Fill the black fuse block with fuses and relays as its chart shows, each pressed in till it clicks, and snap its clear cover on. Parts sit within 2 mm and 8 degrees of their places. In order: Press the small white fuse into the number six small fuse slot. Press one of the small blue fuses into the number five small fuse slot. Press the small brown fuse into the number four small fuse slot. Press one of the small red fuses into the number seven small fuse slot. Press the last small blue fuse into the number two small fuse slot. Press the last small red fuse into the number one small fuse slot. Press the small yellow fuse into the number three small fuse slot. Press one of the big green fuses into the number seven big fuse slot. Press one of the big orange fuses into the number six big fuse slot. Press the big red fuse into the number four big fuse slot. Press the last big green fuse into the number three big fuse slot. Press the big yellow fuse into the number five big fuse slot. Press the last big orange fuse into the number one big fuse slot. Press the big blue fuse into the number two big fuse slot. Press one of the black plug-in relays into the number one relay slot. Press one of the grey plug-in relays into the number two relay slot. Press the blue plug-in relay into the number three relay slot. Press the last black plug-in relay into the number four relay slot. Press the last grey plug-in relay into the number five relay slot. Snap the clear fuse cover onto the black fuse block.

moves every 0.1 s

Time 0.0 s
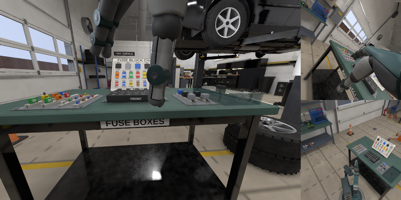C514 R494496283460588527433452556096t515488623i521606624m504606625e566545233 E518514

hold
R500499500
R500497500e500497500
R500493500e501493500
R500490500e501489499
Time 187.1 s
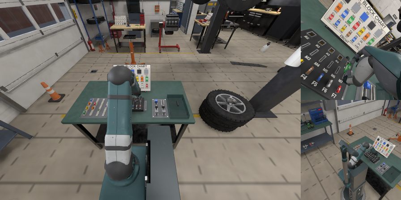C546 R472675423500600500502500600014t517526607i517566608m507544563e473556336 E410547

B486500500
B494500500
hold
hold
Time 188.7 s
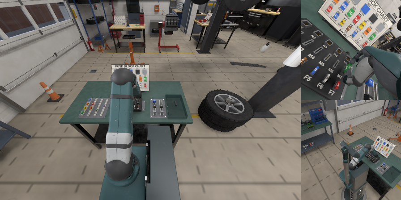C546 R473683423500600500503500600014t517526607i517566608m507544563e475561340 E410547

Rt501512494i503486493m500500501
R500501499t502522489i505478487
R500502499t503528484i506473482
R499503500m500501499
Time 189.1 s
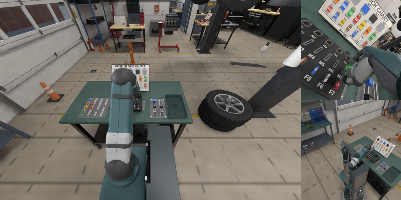C546 R473684423500600500503500600014t517526607i517565608m507544564e475561340 E410547

R499505500t503529482i506472481
R500507499
R500509499
R500510499
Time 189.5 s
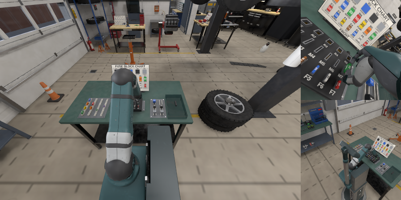C546 R473685423500600501503499600014t518526608i518566608m507545563e475562341 E410547

R499512499
R499513499
R499511499
hold
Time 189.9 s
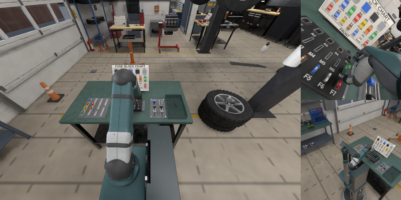C546 R473686424500600501503499600014t518527607i518566608m507545563e474563342 E410547

hold
R499505499t501516493i502483492
R499501499t500499500i500499500
R499500499t500498500i500502500
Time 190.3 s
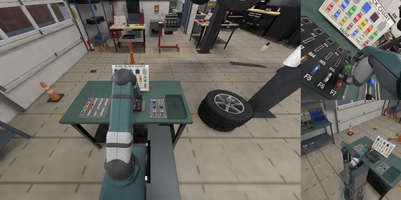C546 R473686423500600501503499600014t517527607i517566608m507545563e474563342 E410547

R499498497t500495501i501504500
R499490490t500494500i500507500m500499503
R500484482i499506499m500499506
R499488473t500499499i499502499m500498507
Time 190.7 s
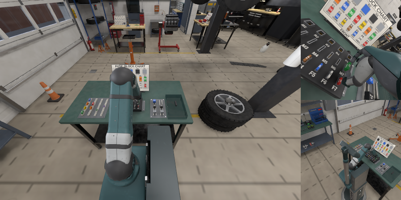C546 R473683419500600500503500600022t517521607i517573608m507544566e474559338 E410547

R499495469m500499507
R499499479
Ri500499500m500501503
hold
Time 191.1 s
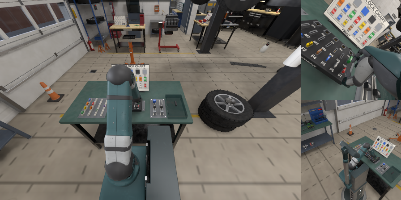C546 R473681410500600501503499600021t517522607i517573608m507543573e474555334 E410547

hold
hold
B504500500
B512500500
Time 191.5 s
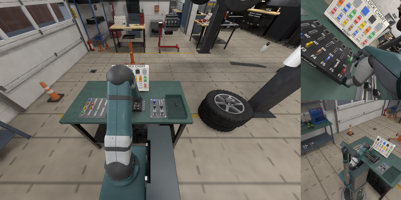C546 R472681410500600500503500600021t517522607i517572608m507544574e474555334 E410547

B522500500
B530500500
B538500500
B545500500
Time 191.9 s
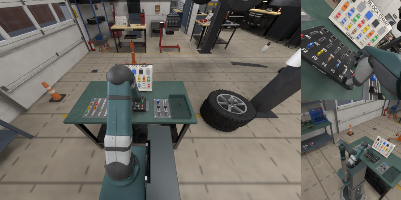C546 R472681411500600500503500600021t517522607i517572608m507544574e474555334 E410547

B552500500
B558500500
B563500501
B566500501
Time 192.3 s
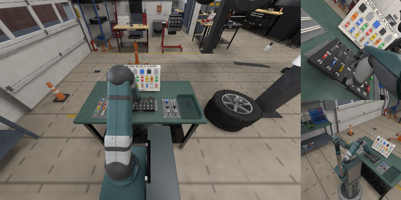C546 R473681411500600500503500600021t517522607i517572608m507544574e474555334 E410547

B569500500
B571500500
B572500500
B571500500
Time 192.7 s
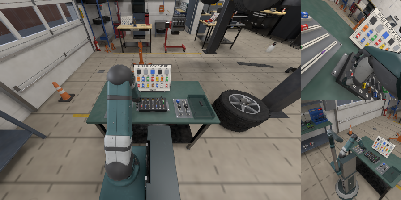C546 R473681410500600500503500600021t517522607i517572608m507544574e474555334 E410547

B568500500
B565500501
B562500501
B557500500
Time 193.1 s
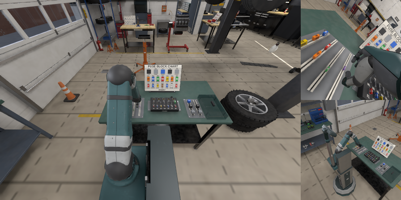C546 R473681411500600500503500600021t517522607i517572608m507544574e475555334 E410547

B551500500
B543500500
B536500500
B528500500
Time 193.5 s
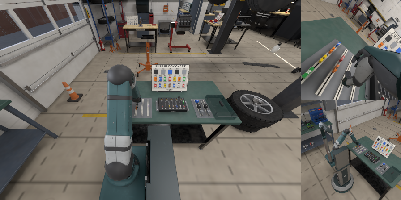C546 R473681411500600500503500600021t517522607i517572608m507544574e475555334 E410547

B520500500
B511500500
hold
hold
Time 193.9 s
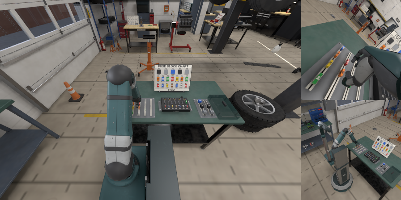C546 R473681411500600500503500600021t517522607i517572608m507544574e475555334 E410547

hold
hold
hold
hold
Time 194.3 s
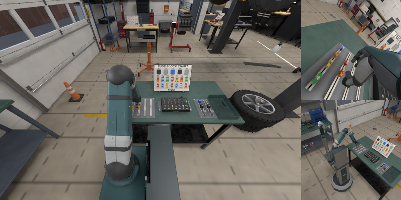C546 R473681411500600500503500600021t517522607i517572608m507544574e474555334 E410547

R503510500
R504520501
R504526501500501500500
R503527500
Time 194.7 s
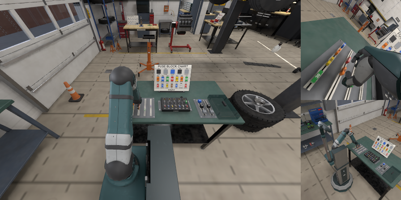C546 R474688411500600500504500600021t517522607i517572608m507544574e475559338 E410547

R501522499
R500515500
R500507500
hold
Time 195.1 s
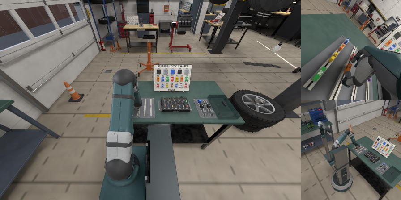C546 R474695411500600500504500600021t517522607i517572608m507544574e475564342 E410547

hold
hold
Rt500505499i500495500
hold
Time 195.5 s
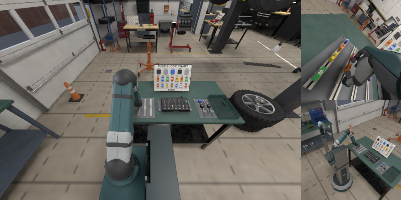C546 R474695411500600500504500600018t517524606i517570608m507544574e475564342 E410547

Rt500504500i500495500
Ri501495500
Rt500501500i501495500
Rt500498500i500499500
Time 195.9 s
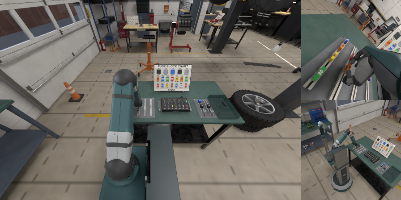C546 R474695411500600500504500600014t517525607i518565608m507544574e475564342 E410547

Rt500501499i500498499m500500499
Rt500504498i500497498m500500497
R500498500t500507498i501494497
R500487500t500506498i501493497m500500497
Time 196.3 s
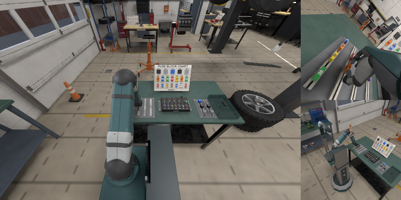C546 R474694411500600500504500600014t517526607i517566608m507544571e475564342 E410547

R500473502m500500497
R498462511500499500500m500500497
R496460521m500500497
R495467528500499500500
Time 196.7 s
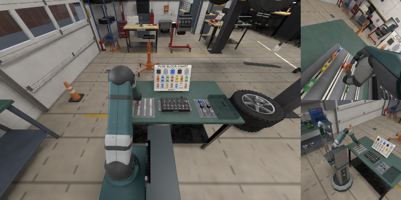C546 R473679417500600500503500600014t517526607i517566608m507544567e475556336 E410547

R495478527500499500500m500500497
R497489516
Rm500500497
R499500500
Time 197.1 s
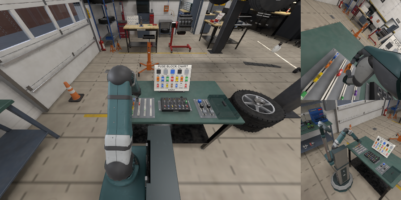C546 R472675423500600500502500600014t517526607i517566608m507544564e474556335 E410547

hold
hold
hold
B498500500
B492500500
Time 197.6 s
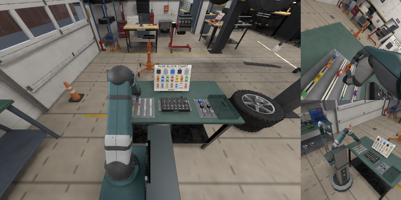C546 R472675423500600500502500600014t517526607i517566608m507544563e474556336 E410547

R501500500 B483500500
B473500500
B464500500
B456500500
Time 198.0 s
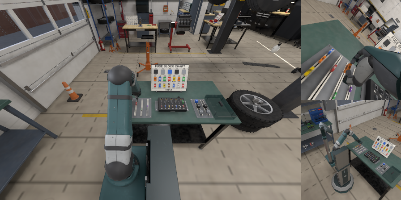C546 R472675423500600500502500600014t517526607i517566608m507544563e474556336 E410547

B449500500
B443500500
B438500500
B434500500
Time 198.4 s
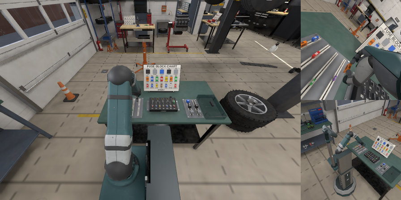C546 R472675423500600500502500600014t517526607i517566608m507544563e474556336 E410547

B431500500
B430500500
B429500500
B431500500
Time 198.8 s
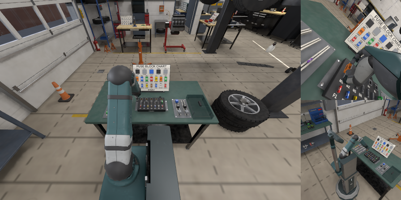C546 R472675423500600500502500600014t517526607i517566608m507544563e474556335 E410547

B433500500
B437500499
B441500499
B447500500
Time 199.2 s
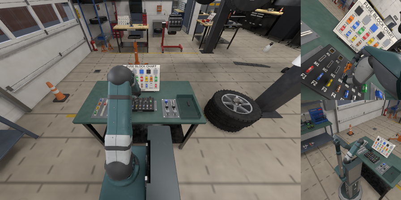C546 R472675423500600500502500600014t517526607i517566608m507544563e474556335 E410547

B454500500
B462500500
B470500500
B479500500
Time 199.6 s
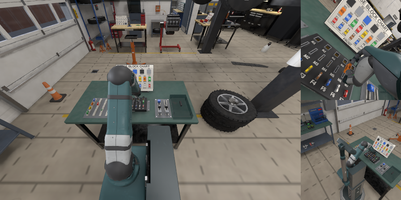C546 R472675423500600500502500600014t517526607i517566608m507544563e473556335 E410547

B489500500
hold
hold
hold
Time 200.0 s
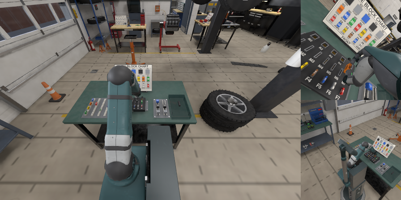C546 R472675423500600500502500600014t517526607i517566608m507544563e474556335 E410547

hold
R502508501
R502516501
R502518501
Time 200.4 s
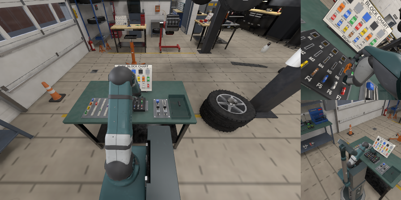C546 R473678423500600500503500600014t517526607i517566608m507544563e474558337 E410547

R502514501
R501510500
R500507500
hold
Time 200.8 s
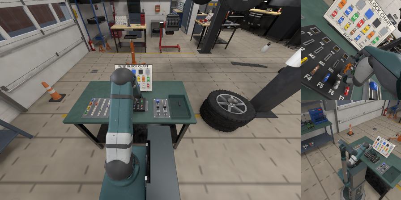C546 R473683423500600500503500600014t517526607i517566608m507544563e474561340 E410547

hold
hold
Rt500513494i502487494m500500501
R500501499t502522489i505478488
